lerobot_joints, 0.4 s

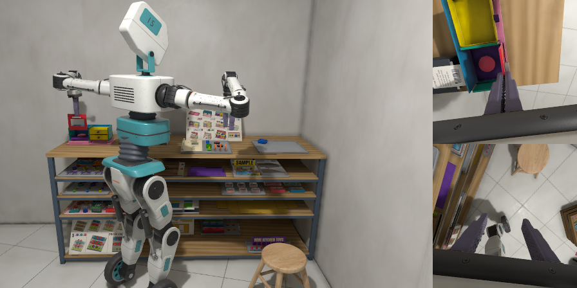R joints 72 72 -51 123 -83 111 -101, 353 -328 240, 0 0 -100, -48 -88 0, 70. L joints 81 133 -80 84 -85 94 -93, 38 718 211, -1 1 -100, -70 -71 0, 3. Torso joints 386. Base. Camera -923 -1296 565, 75 61 -26, 64 -77 2
{"right_j1.pos": 71.9, "right_j2.pos": 71.7, "right_j3.pos": -50.9, "right_j4.pos": 122.8, "right_j5.pos": -82.7, "right_j6.pos": 111.2, "right_j7.pos": -100.6, "right_grip.pos": 55, "left_j1.pos": 80.8, "left_j2.pos": 133.3, "left_j3.pos": -79.6, "left_j4.pos": 84.5, "left_j5.pos": -84.7, "left_j6.pos": 94.3, "left_j7.pos": -92.6, "left_grip.pos": 2, "t1.pos": 385.9, "forward.pos": 0.0, "left.pos": 0.0, "turn_left.pos": 0.0}

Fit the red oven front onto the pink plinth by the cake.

{"right_j1.pos": 72.0, "right_j2.pos": 71.7, "right_j3.pos": -50.8, "right_j4.pos": 122.7, "right_j5.pos": -82.5, "right_j6.pos": 111.4, "right_j7.pos": -100.6, "right_grip.pos": 55, "left_j1.pos": 85.3, "left_j2.pos": 133.3, "left_j3.pos": -90.3, "left_j4.pos": 85.8, "left_j5.pos": -87.0, "left_j6.pos": 86.3, "left_j7.pos": -92.1, "left_grip.pos": 0, "t1.pos": 384.4, "forward.pos": 0.0, "left.pos": 0.0, "turn_left.pos": 0.0}
